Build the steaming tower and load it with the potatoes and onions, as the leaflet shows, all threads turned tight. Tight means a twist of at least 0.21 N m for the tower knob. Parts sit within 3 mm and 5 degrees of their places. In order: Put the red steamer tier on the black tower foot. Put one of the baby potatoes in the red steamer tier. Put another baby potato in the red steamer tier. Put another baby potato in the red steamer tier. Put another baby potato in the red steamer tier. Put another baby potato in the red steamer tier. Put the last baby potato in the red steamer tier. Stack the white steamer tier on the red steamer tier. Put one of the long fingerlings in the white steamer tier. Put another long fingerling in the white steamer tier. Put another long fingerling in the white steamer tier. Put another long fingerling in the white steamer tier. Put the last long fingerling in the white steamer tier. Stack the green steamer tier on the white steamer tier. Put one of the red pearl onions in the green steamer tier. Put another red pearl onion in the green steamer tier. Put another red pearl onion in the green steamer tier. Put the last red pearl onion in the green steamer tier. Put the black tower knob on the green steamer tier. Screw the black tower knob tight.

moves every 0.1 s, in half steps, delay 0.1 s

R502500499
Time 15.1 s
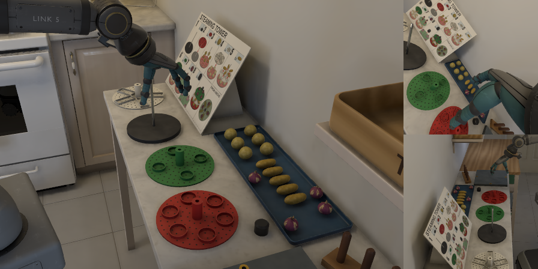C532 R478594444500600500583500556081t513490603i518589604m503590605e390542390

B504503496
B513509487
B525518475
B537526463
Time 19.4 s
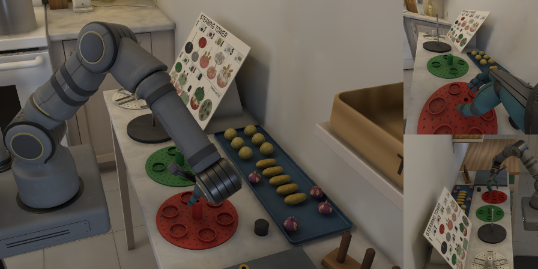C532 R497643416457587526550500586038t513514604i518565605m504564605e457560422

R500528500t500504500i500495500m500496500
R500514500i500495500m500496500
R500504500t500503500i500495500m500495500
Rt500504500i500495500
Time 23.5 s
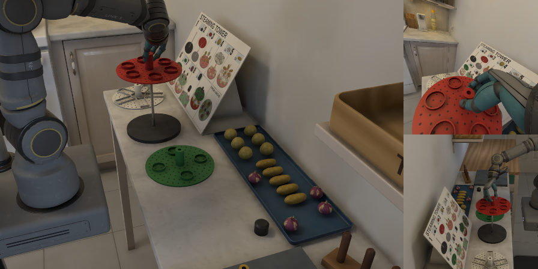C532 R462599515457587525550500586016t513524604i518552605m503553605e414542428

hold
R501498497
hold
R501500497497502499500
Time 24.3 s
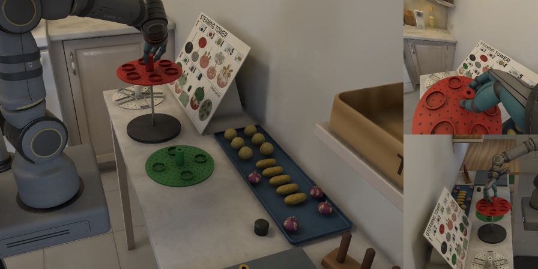C532 R462600515459588525552500585016t513524604i518552605m503553605e414542428

R501522497
R502528499
R501538497
R502552499
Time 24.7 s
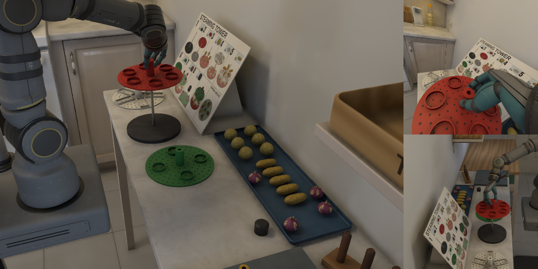C532 R462604515461589525553499585016t513524604i518552605m503553605e414542428

R502566499
R502578499
R501584497
R501584497t503514496m501494497
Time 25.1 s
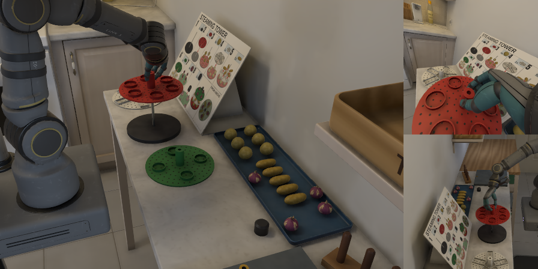C532 R462615515461589525553499585016t513524604i518552605m503553605e417543431

R501584497
R501584497
R501584497
R499576498
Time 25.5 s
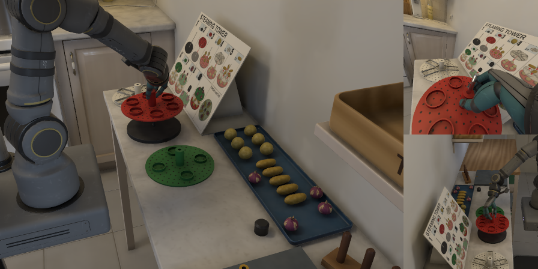C532 R462630515461589525553499585016t514523604i518552605m504552605e423544436

R499566498e530516537
R499550498
R501536497
R501520497t500514495m500495498
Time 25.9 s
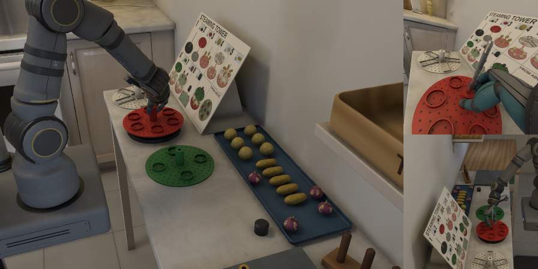C532 R462642515461589525553499585016t514523604i518552605m504552605e429547442

hold
R499502498
hold
hold
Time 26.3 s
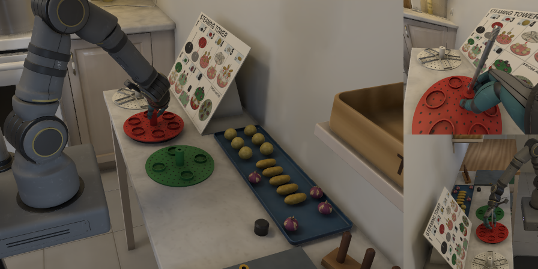C532 R462645515461589525553499585016t513523604i518552605m503552605e430547444

hold
R502500499t501507499i500495499m500497499
Rt501500500i500499500m500499500
Rt500499500i500501500m500501500
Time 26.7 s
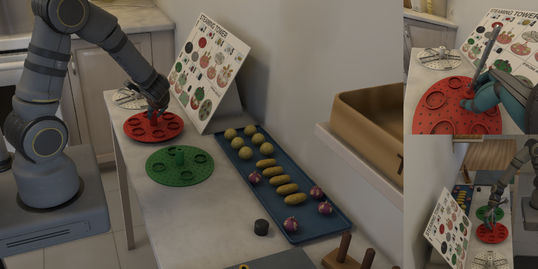C532 R462646515461589525553499585017t513523604i518552605m503553605e431547444

Rt500499500i500502500m500502500
Rt500499500i500502500m500503500
R501496497t500498500i500503500m500503500
R510478493t500491500i500510500m500509500
R521456485t500487500i500515500m500514500
R540432479497502499500t500487500i500515500m500515500
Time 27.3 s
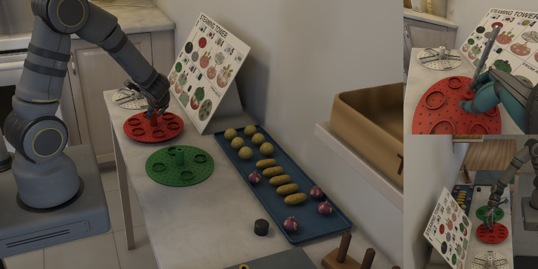C532 R463645515461589525553499585026t513519604i518557606m503557605e430547443

R556422472496504493500t500492500
R580426469493508490500
R598440465491508486500
R611458467489510485500
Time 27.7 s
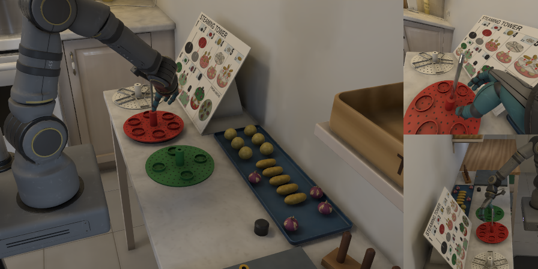C532 R471633511464590524554499584052t513507604i518571606m503572605e426545438

R618474468488510483500
R620490469486512483500
R623498470486512481500
R621508473486512481500
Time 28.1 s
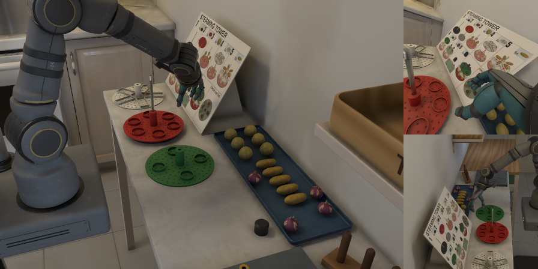C532 R491627505474595519559500581053t513507604i518572606m503572605e430546439

R621514473486512481500
R620520475486512481500
R620526475486512481500
R618532476486512481500
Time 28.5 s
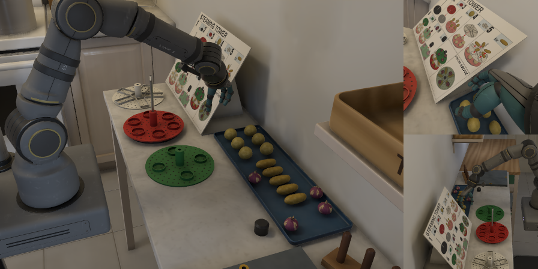C532 R513629500485598512565500576053t513507604i518572606m503572605e439551445

R614540477486512483500
R606550477487510485500
R591558482490508488500
R565558488493506490500
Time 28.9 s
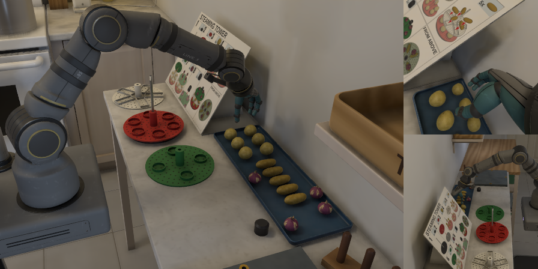C532 R533636496495600504570500572053t513507604i518572606m503572605e450560450

R539550492496506493500
R516532497
R506514498499502498500
hold
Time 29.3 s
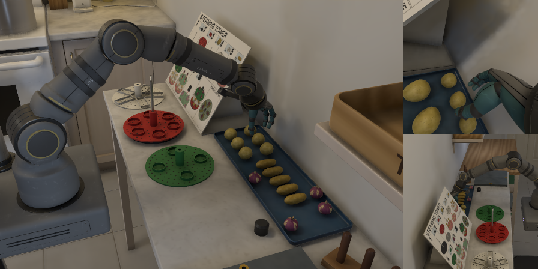C532 R542645494500600500572500569053t513507604i518572606m503572605e456567452

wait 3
R499498498
hold
hold
R501498497
hold
hold
R500516500t500506500i500496500m500495500e502508508
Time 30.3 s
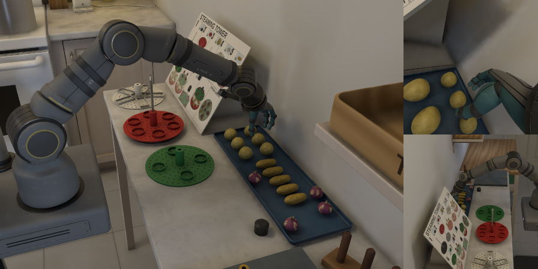C532 R542645494500600500572500569053t513507604i518572606m503572605e456567452

R500532500
R500542500t500506500i500496500
R499538498t500505500i500495500m500495500
R499524498t500504500i500495500m500495500
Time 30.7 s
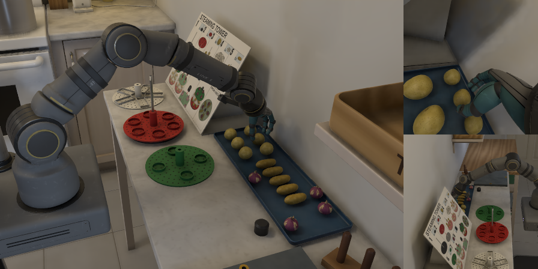C532 R542650494500600500572500569043t513512604i518568606m503567605e457569453

R499512498t500504500i500495500m500495500
Rt500504500i500494500m500495500
Ri500494500m500495500
Rt500499500i500499500m500495500
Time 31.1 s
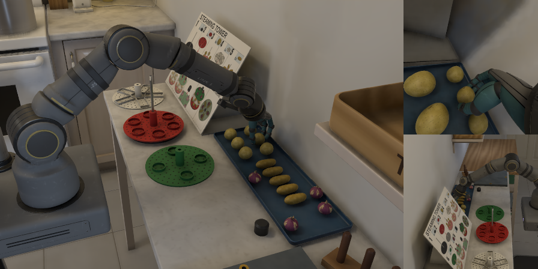C532 R542653494500600500572500569034t513516604i518563606m503561605e458570453

R500498500m500495500
R500494500t500503500i499497499m501500500
R499488498t500508499i499494499
R497470497t500507499i500495499
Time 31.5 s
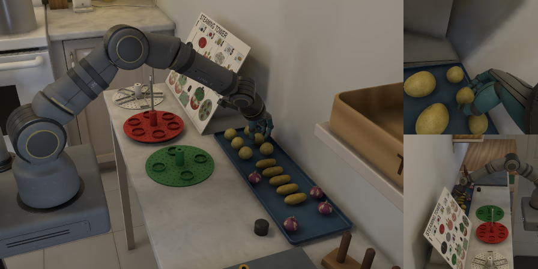C532 R542652494500600500572500569033t513514605i518561605m503559605e458570453

R489450497m500499499
R456434495
R422430493
R390438497t501506499
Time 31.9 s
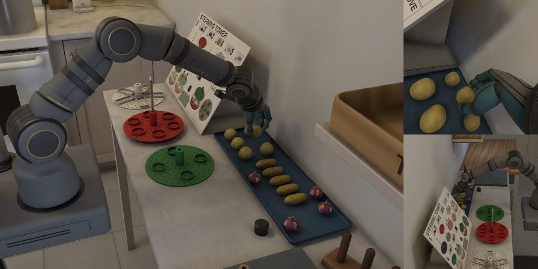C532 R538644493500600500572500569032t513515604i518561605m504559605e455566452

R375450501t501507499i499495499
R366466513
R364476521t501508499i499494499
R365484531
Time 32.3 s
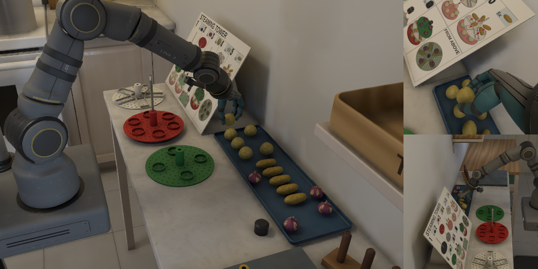C532 R516636494501600501572499569032t513516604i518561605m504559605e439552447

R370492540
R373500550i500494499
R377508557
R387526562
